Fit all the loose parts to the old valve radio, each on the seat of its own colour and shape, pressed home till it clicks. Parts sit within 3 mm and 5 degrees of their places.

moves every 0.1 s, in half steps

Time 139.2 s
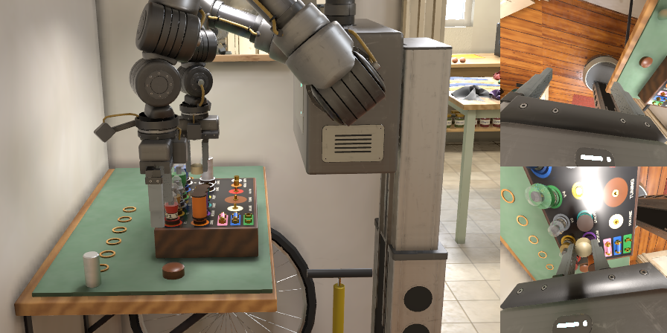C517 R468614627500600500600500501028e454515679 L464594505500600500499500600110e479479547

hold
R500500500
hold
hold
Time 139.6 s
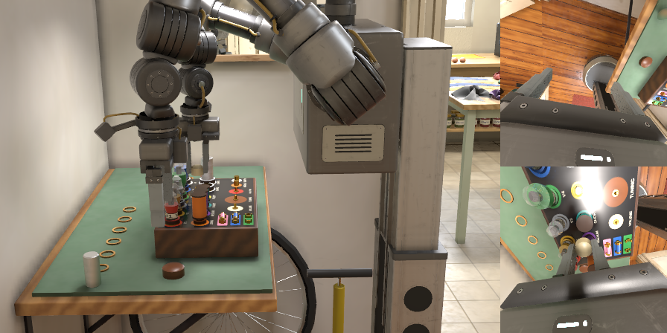C517 R468614627500600500600500501028e454516679 L464594505500600500499500600110e479479547

hold
hold
R499500502
hold
hold
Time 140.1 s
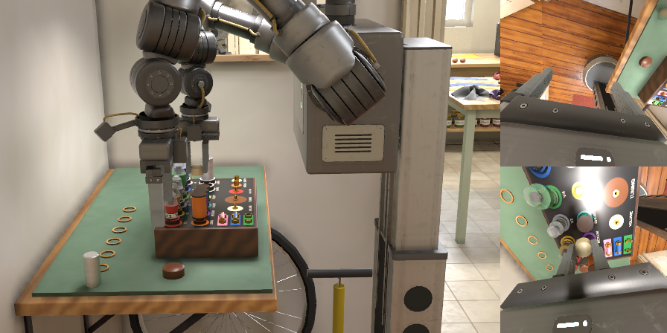C517 R468614627500600500600500501028e454516679 L464594505500600500499500600110e479479547

hold
B496500500
B483500500
B467500500
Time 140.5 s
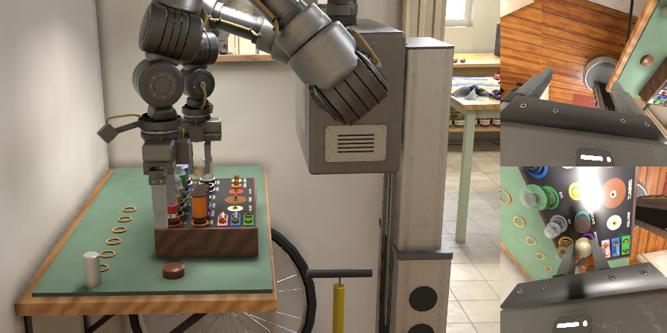C517 R471615627501600500600499501028e456516679 L466594505501600500499500600110e482479547

B456500500
B454500500
B462500500
B477500500
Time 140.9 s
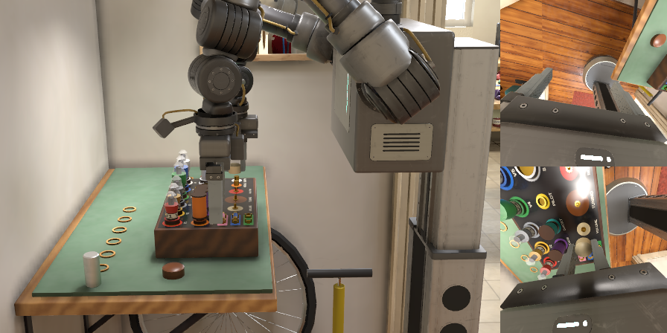C517 R492613628499600500600501501028e474516679 L488593505499600500499500600110e500479547

hold
hold
hold
R502498501
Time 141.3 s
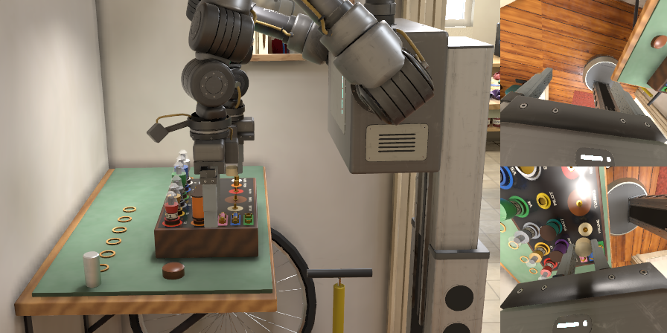C517 R489615627501600500600499501028e476516679 L484594505501600500499500600110e502479547

hold
hold
hold
hold
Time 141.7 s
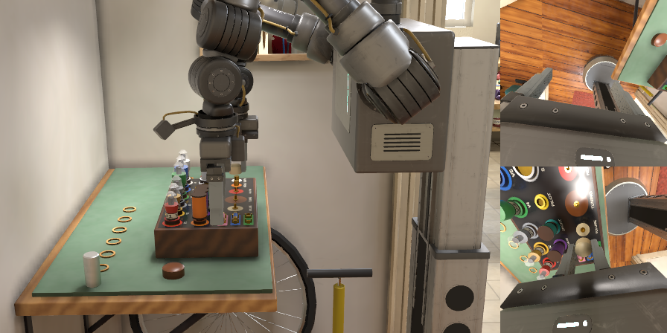C517 R490614628500600500600500501028e476516680 L486594505500600500499500600110e502479547

hold
hold
R504518500
R502540501
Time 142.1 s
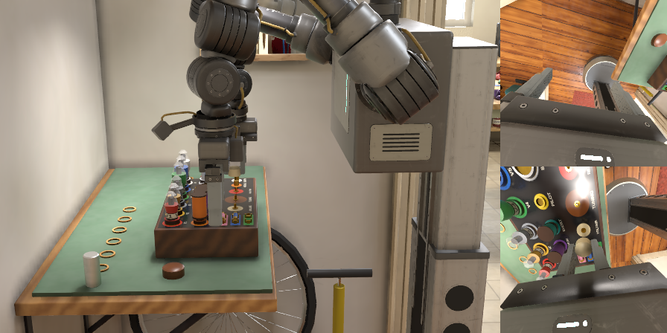C517 R490616628500600500600500501028e476517679 L486594505500600500499500600110e502479547

R497564501
R494572500
R496562499
R500538500
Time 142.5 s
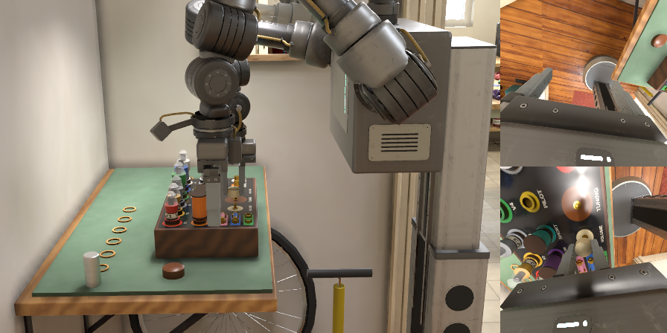C517 R489629627500600500600500501028e472529677 L486594505500600500499500600110e502479547

R502518501
hold
hold
hold
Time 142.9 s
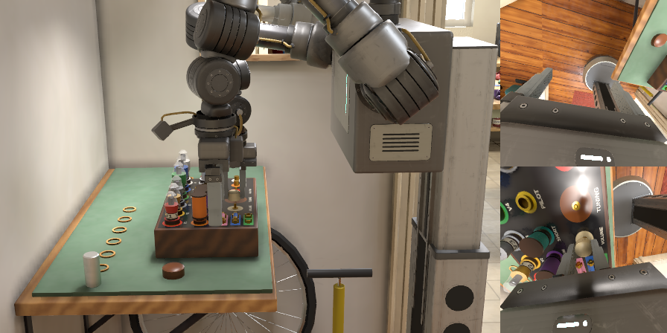C517 R489630628500600500600500501028e472532677 L486594505500600500499500600110e502479547

hold
hold
hold
hold
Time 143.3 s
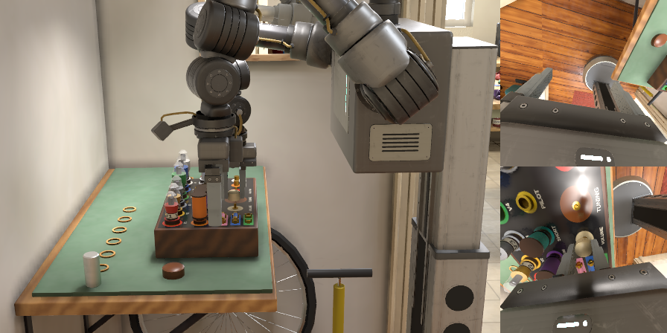C517 R489630628500600500600500501028e472532677 L486594505500600500499500600110e502479547

hold
R501500498
hold
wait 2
R502498501
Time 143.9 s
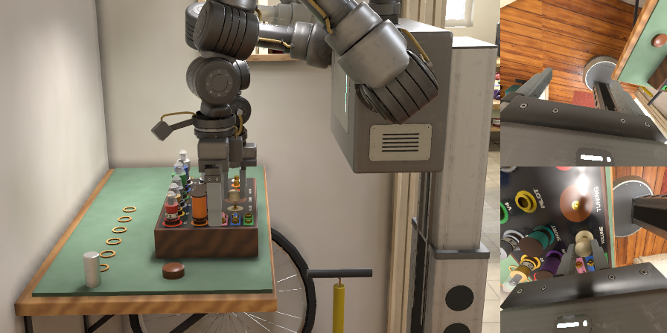C517 R490630627500600500600500501028e472532677 L486594505500600500499500600110e502479547

R504498500
R505502498
R503508499
R500514500
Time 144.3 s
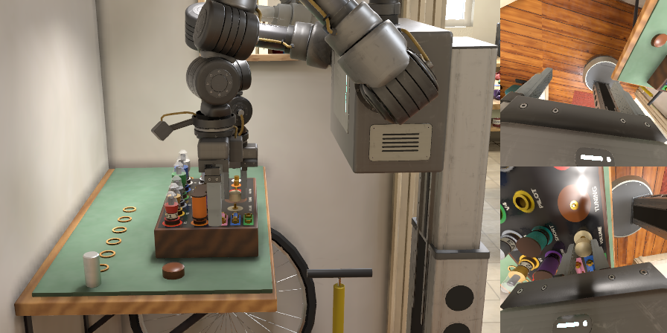C517 R490631627500600500600500501028e471532677 L486594505500600500499500600110e502479547

R500516500
R500514500
R500514500
R500514500
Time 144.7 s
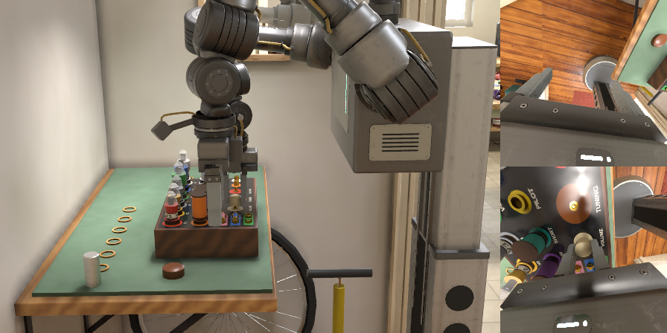C517 R490634627500600500600500501028e471535676 L486594505500600500499500600110e502479547

R501516498
R501514498
R501514498
R501518498
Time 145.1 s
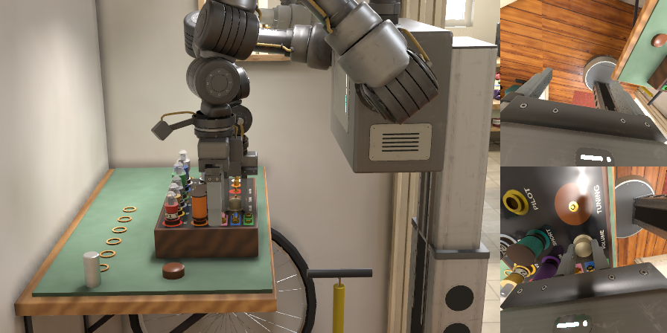C517 R490636627500600500600500501028e471537676 L486594505500600500499500600110e502479547

R501522498
hold
hold
hold
R500500500
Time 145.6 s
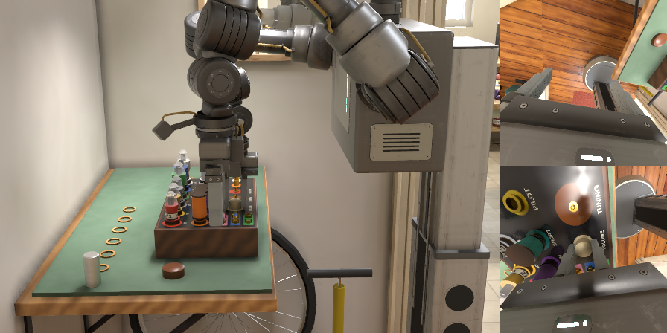C517 R490636627499600501600501501028e471537676 L486594505500600500499500600110e502479547

R501498498498500499514
hold
hold
hold
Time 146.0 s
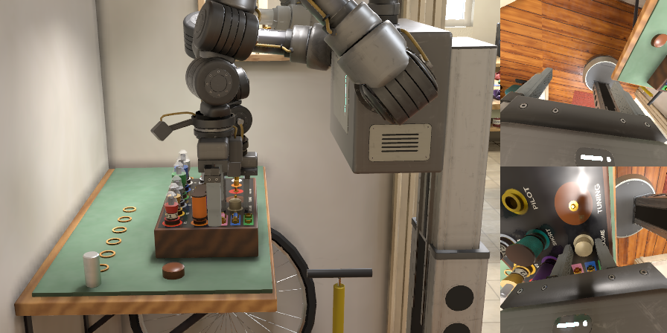C517 R490636627500600500600500501042e471537677 L486594505500600500499500600110e502479547

hold
hold
hold
R502480501
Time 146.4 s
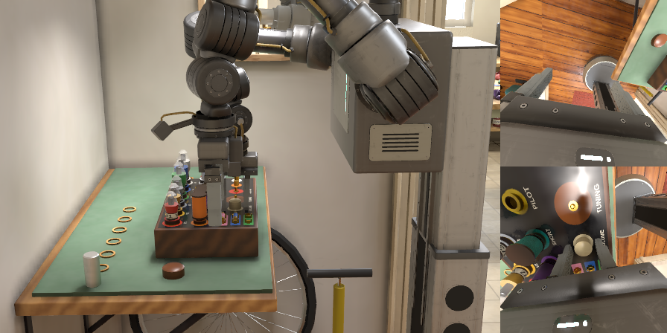C517 R490636627500600500600500501042e471537677 L486594505500600500499500600110e502479547

R502460505500500500488
R501446520
R503446542
R504460574
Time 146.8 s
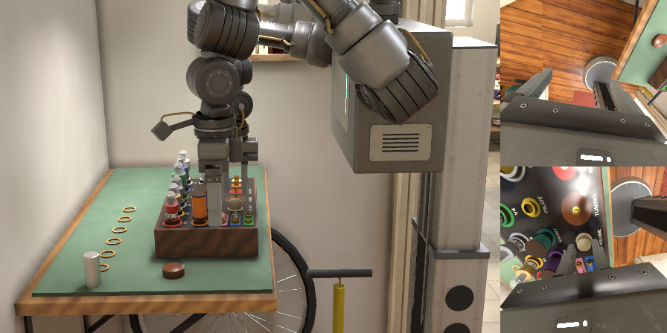C517 R490626631499600500600501501030e473529682 L486594505500600500499500600110e502479547

R507480601
R509498619e550498622
R508510621
R507516616
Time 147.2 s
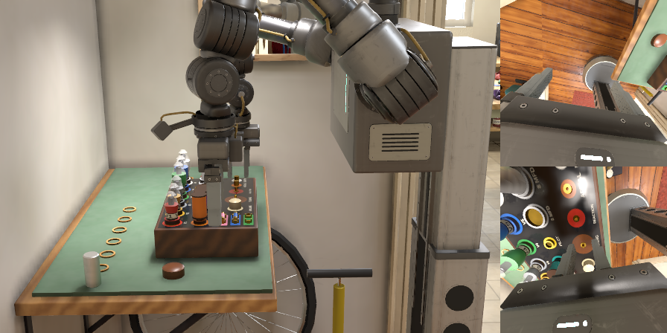C517 R492624653499600499600501501030e483528706 L486594505500600500499500600110e502479547

R509520617
R508520614
R507522616e600528604
R507522618e609526597
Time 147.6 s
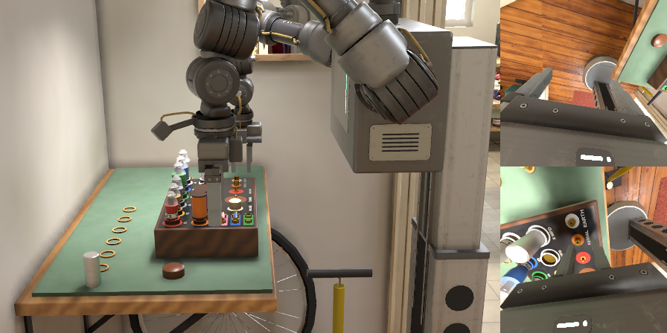C517 R493629677500600499600500501030e502534731 L486594505500600500499500600110e502479547

R507522616e610526582
R509522617
R508524614502500501500
R508526614
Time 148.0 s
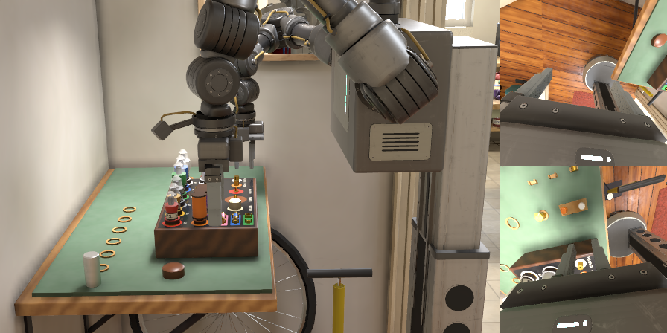C517 R495633700500600499600500501030e525540747 L486594505500600500499500600110e502478547

R508530614
R507534612
R506540607
R505546589
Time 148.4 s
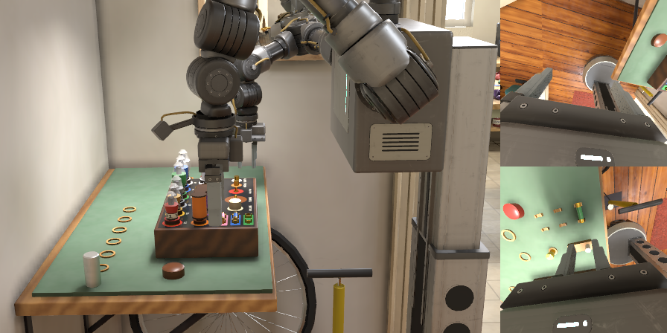C517 R497640723500600499600500501030e543546753 L486594505500600500499500600110e502479547

R504548568
R501542537
R501532515
R500516500
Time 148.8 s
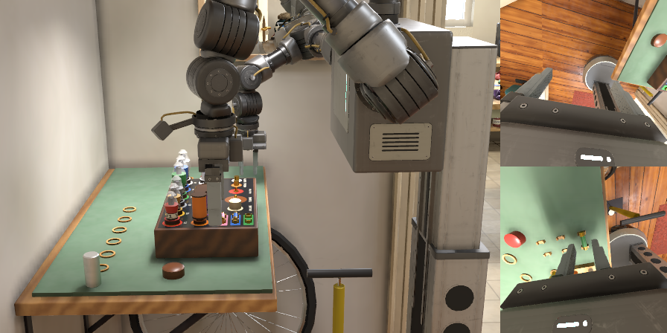C517 R497649733500600500600500501030e545549754 L486594505500600500499500600110e502478547

hold
R499500497
hold
hold
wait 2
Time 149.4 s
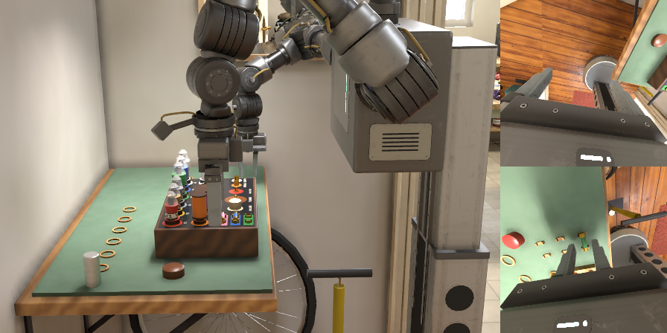C517 R497650732500600500600500501030e545549754 L486594505500600500499500600110e502479547

R500514500
R501528498501500498500
R502530501
R500520500
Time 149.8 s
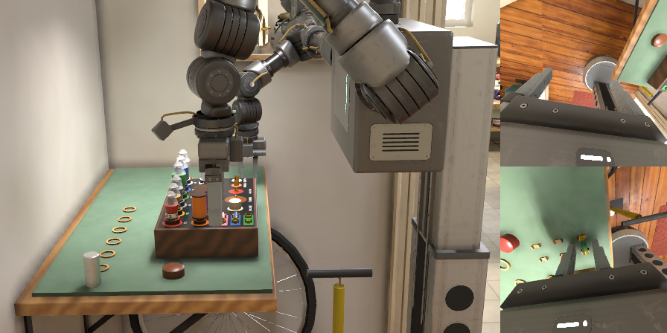C517 R497654732501600500600499501030e542550753 L486594505500600500499500600110e502479547

R500510500
hold
hold
R500500500500500500470
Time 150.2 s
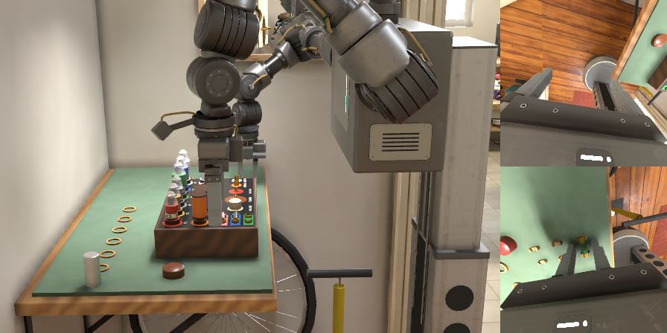C517 R497655732501600500600499501030e542550753 L486594505500600500499500600110e502479547

R500500500
hold
hold
hold
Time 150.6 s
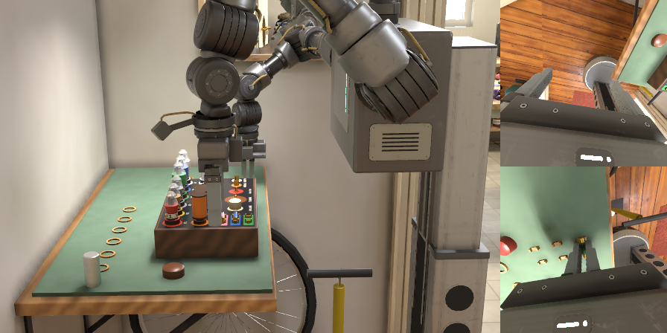C517 R497656732501600500600499501009e542550753 L486594505500600500499500600110e502479547

hold
hold
hold
R500484500
R500466496
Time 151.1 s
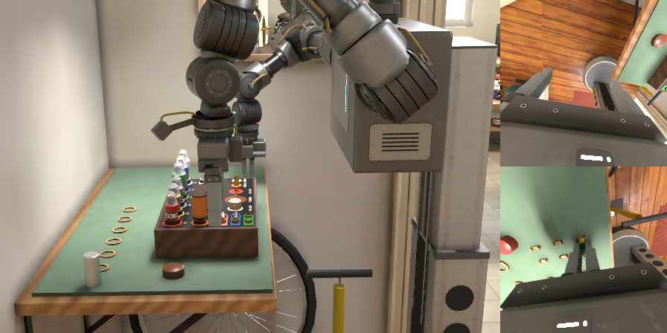C517 R497654732501600500600499501009e542550753 L486594505500600500499500600110e502479547

R498444482
R494430466
R489428438
R483436415
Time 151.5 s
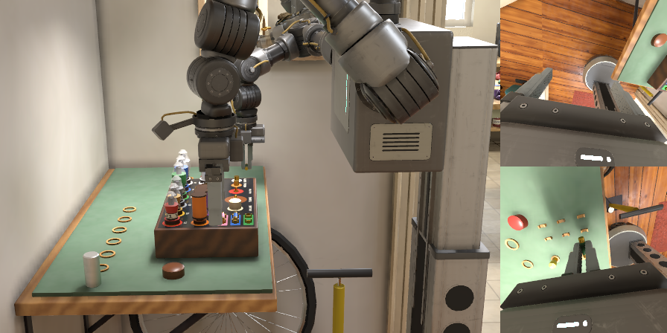C517 R496640723500600500600500501009e543547753 L486594505500600500499500600110e502479547

R482450399
R483460393
R485468387
R487476386
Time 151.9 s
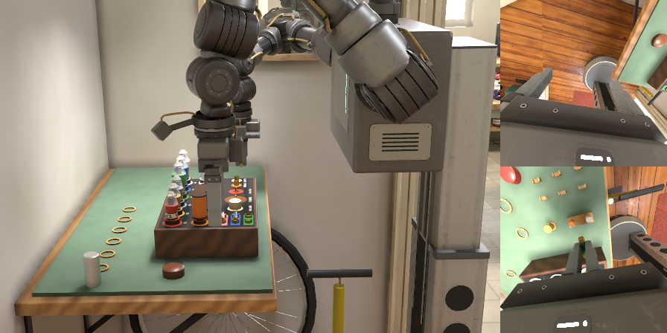C517 R492632702500600501600500501009e527543748 L486594505500600500499500600110e502479547

R488480384
R489482382e391466433
R493484384e391460420
R496486385e394466407
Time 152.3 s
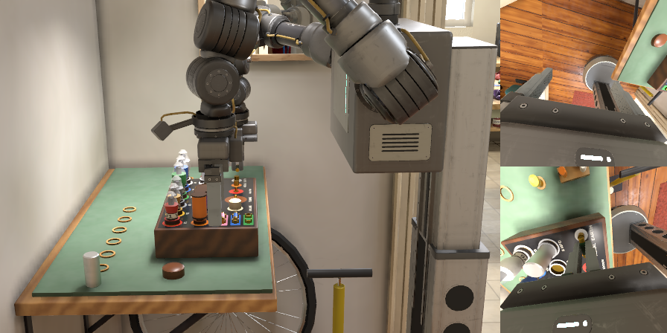C517 R490629678501600501600499501009e505537734 L486594505500600500499500600110e502479547

R499488384e400476398
R501488385e408482393
R505488386497500501500e420484384
R510488384
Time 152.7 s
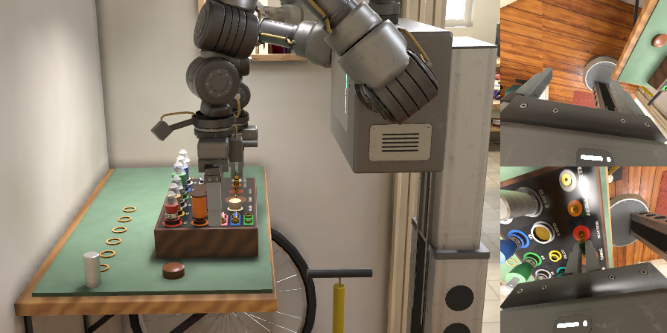C517 R491626655500600500600500501009e485533712 L486594505500600500499500600110e502479547

R514490383
R516490384
R517494387
R517496387e469490362
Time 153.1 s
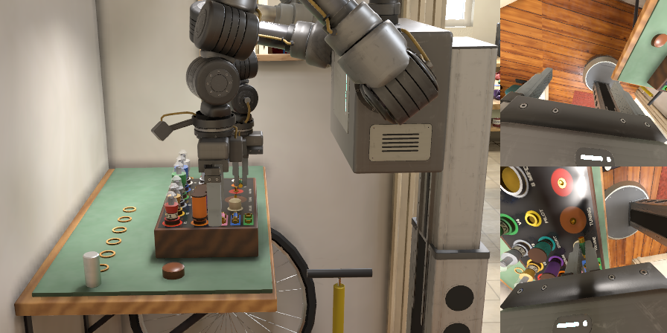C517 R494625631500600500600500501009e474531685 L486594505500600500499500600110e502479547

R521504388
R520510392
R518522408
R513528432
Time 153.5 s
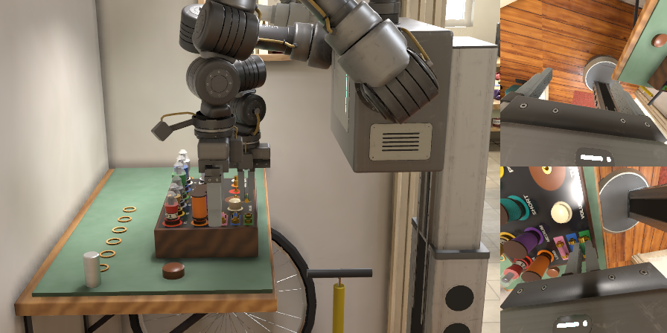C517 R498628611500600500600500501009e470532660 L486594505500600500499500600110e501478547

R508532462
R503526486
R500516500
hold
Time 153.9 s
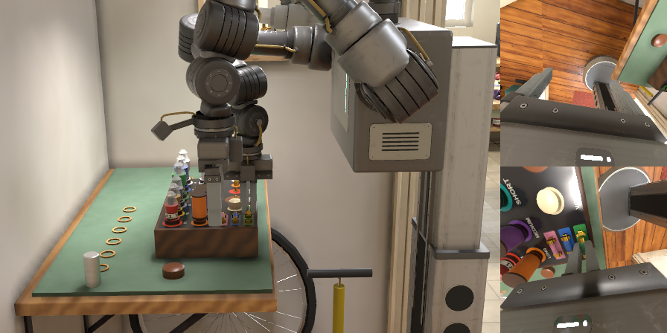C517 R498632608500600500600500501009e470537654 L486594505500600500499500600110e502478547

hold
hold
hold
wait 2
R500502500
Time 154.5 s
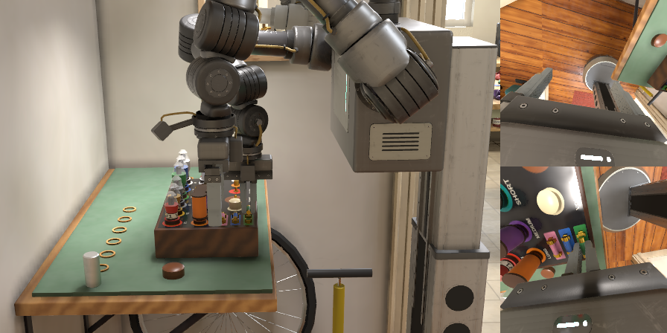C517 R498632608500600500600500501009e470537654 L486594505500600500499500600110e502478547

R500508500
R500512500
R500512500
R500512500
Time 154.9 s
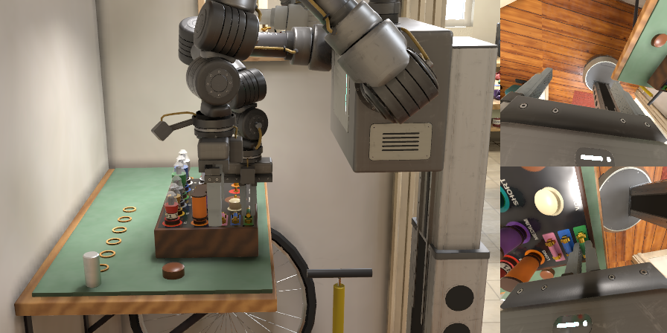C517 R498634608500600500600500501009e469539654 L486594505500600500499500600110e502478547

R500512500
R500514500
R500514500
R500514500
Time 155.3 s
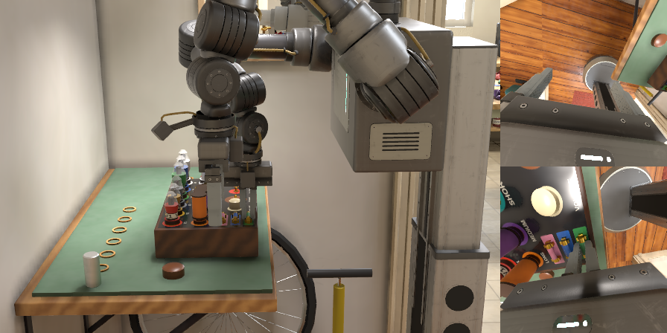C517 R498637608500600500600500501009e469541654 L486594505500600500499500600110e501478547

hold
hold
R500510500
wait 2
R500500500
R500500500500500500513
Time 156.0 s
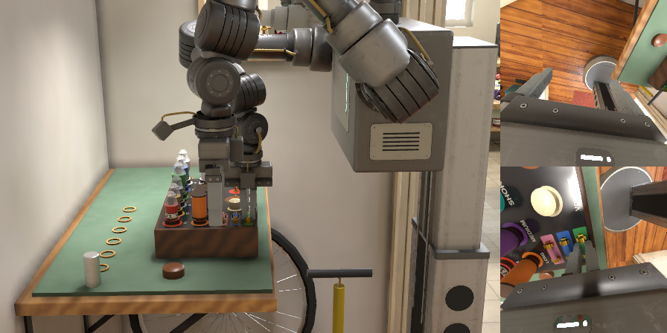C517 R498637608500600500600500501009e469541654 L486594505500600500499500600110e501479547

hold
hold
hold
hold
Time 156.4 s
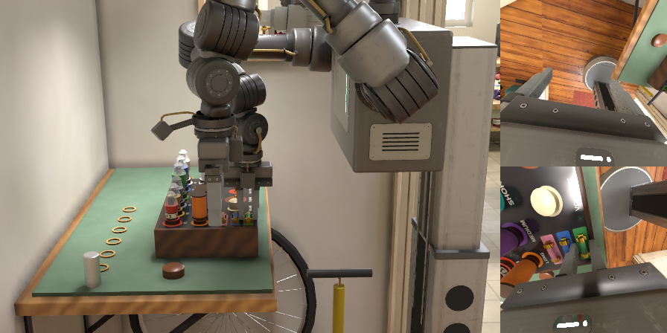C517 R498637608500600500600500501022e469541654 L486594505500600500499500600110e502478547

hold
R501480503
R500462506500500500511
R497446525
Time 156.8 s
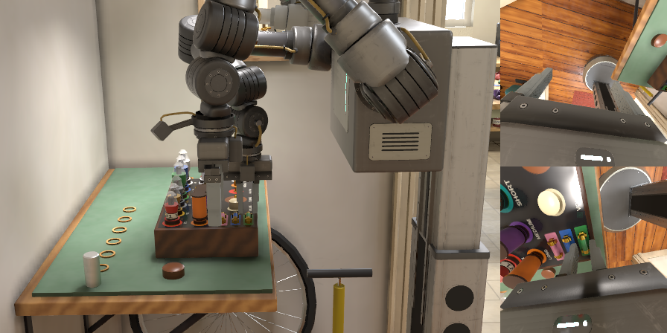C517 R498632609500600500600500501022e469538655 L486594505500600500499500600110e502478547

R496446550
R493456581
R489474603e514468610
R488492615e522466617
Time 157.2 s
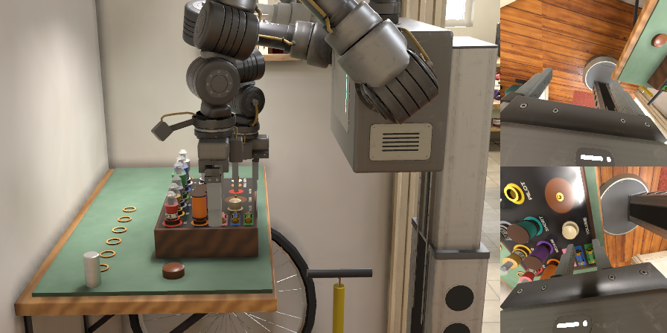C517 R496624626499600500600501501033e471530671 L486594505500600500499500600110e502478547

R488502615e529476620
R488506615
R488508615
R488510615
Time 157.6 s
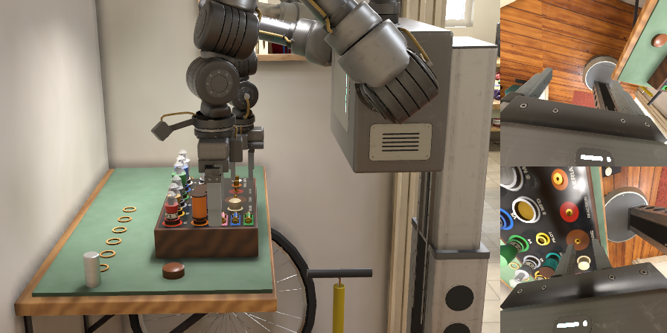C517 R494625649500600499600500501033e479528698 L486594505500600500499500600110e502478547

R488512615e569516629
R488512617e581514620
R487512615
R487512615
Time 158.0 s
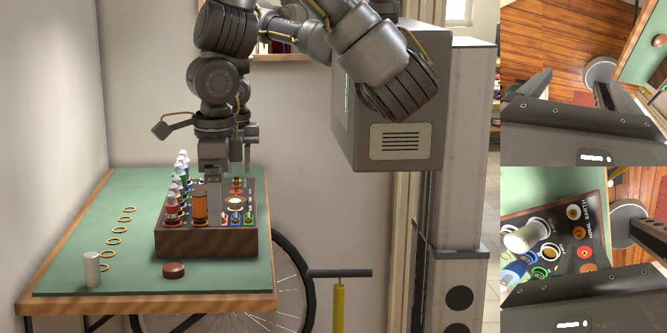C517 R491628673500600499600500501033e495532724 L486594505500600500499500600110e501478547

R489514613
R489518613
R487524615502500501500
R487530613
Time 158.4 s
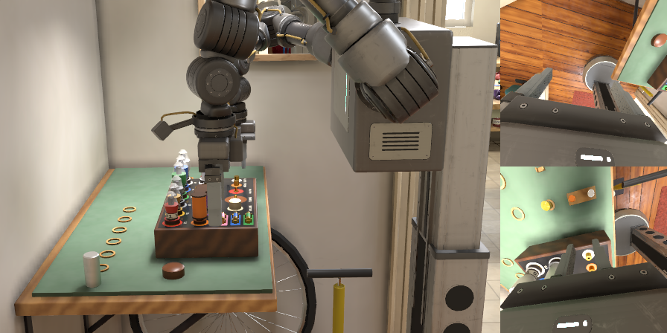C517 R489632696500600499600500501033e515538742 L486594505500600500499500600110e501478547

R490536605
R492544584
R493550559
R494544532502500501500
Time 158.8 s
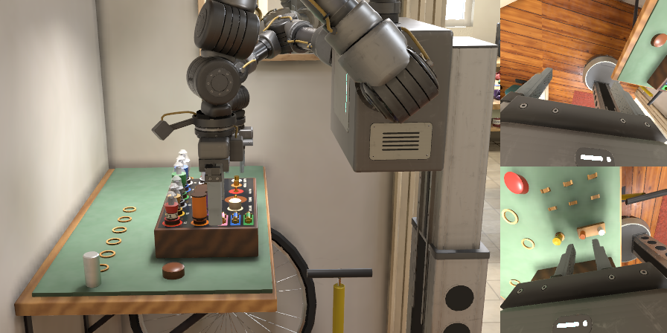C517 R487641712500600500600500501033e527544748 L486594505500600500499500600110e501478547

R498532512
R500516500
hold
hold
